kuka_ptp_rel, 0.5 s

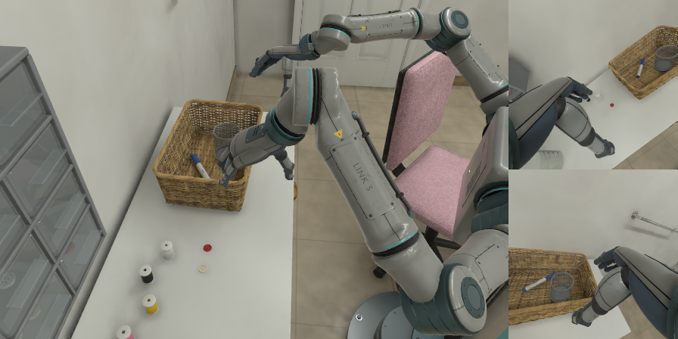R joints 128 22 69 78 67 68 -118, 680 0 1056, 25 31 -92, 95 -24 18, 93, tips 15 -10 122, 22 103 119, 4 105 123, -12 106 120, -28 101 98. L joints 123 69 97 87 -49 -124 80, 521 371 1105, -6 -17 -98, -96 -27 10, 93, tips 15 10 122, 21 -104 119, 4 -105 123, -13 -105 120, -28 -101 99. Torso joints 657. Camera 290 828 1586, 34 -65 -68, -89 -46 0

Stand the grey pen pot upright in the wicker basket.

END
